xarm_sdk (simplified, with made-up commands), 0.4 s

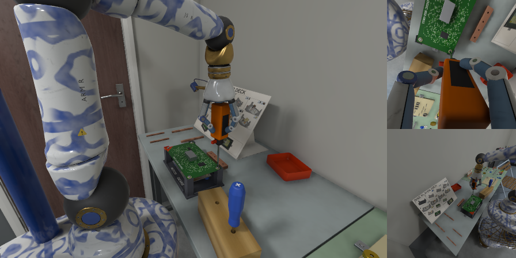R 409 27 217, 7 -2 -100, 95 -31 7, 37, tips 0 -22 144, 33 5 146, -17 18 144. Base. Camera 38 -328 437, 56 73 -40, 79 -61 0
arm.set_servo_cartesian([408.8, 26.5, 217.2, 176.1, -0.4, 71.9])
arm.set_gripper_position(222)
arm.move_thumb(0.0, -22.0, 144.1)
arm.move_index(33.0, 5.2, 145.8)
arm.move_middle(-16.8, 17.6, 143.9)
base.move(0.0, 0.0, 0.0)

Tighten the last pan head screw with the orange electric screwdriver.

arm.set_servo_cartesian([408.8, 26.6, 212.8, 176.2, -0.3, 71.9])
arm.set_gripper_position(133)
arm.move_thumb(-1.0, 2.0, 131.1)
arm.move_index(-10.9, -8.9, 119.8)
arm.move_middle(12.2, -5.4, 121.9)
